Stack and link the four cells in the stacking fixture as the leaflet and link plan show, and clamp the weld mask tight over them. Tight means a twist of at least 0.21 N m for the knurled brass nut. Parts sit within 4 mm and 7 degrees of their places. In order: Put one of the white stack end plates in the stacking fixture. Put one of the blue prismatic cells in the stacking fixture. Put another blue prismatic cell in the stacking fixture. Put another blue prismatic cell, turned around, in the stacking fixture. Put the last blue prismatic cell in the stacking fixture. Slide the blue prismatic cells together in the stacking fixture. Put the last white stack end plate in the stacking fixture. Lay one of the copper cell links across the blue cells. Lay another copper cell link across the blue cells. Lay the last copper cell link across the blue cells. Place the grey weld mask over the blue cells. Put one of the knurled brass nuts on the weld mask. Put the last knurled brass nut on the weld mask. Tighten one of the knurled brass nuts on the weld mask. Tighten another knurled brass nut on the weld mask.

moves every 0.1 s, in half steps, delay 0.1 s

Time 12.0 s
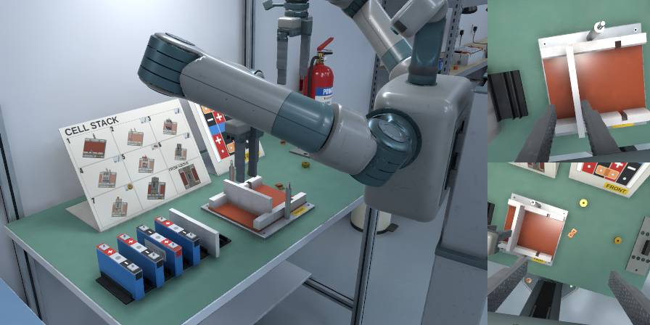C524 R534578572500600500553500585128e590525633 L496631521500600500566500575040e466543447

L398484388e508538350
L392510382e512554352
L391522379e517562359
L393526380e524562370
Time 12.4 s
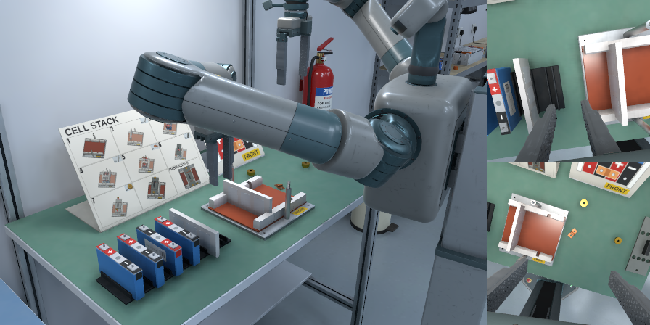C524 R533578571500600500553500585128e590525632 L479632503501600501566499575040e468551420

L393528380e529562382
L393528380e534558395
L394530382e535554409
L400532390
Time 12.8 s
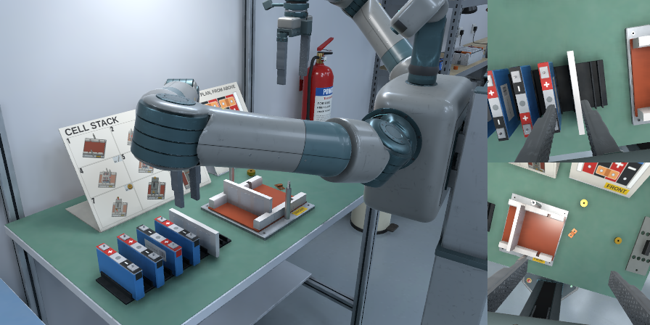C524 R533578571500600500553500585128e590525633 L460636483501600501566498575040e474561399

L422536412
L451540445
L478534474
L493520491
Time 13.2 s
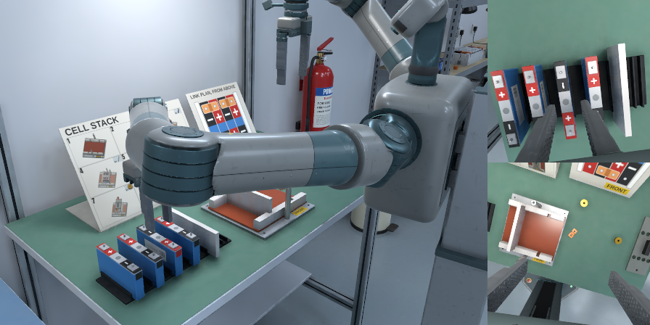C524 R533578571500600500553500585128e590525633 L449643471501600501566499575040e477568391

L500508498
hold
hold
hold
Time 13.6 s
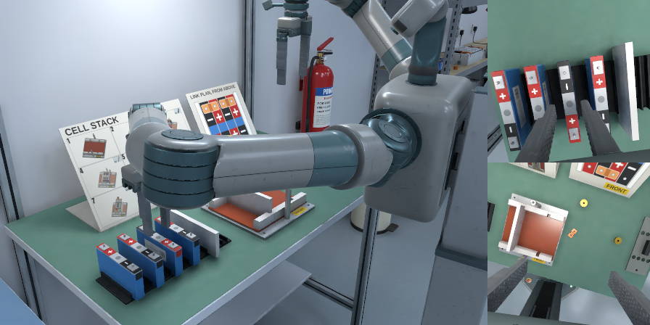C524 R533578571500600500553500585128e590525633 L448644471500600500566500575040e477568391

hold
hold
L504496504
L506496505
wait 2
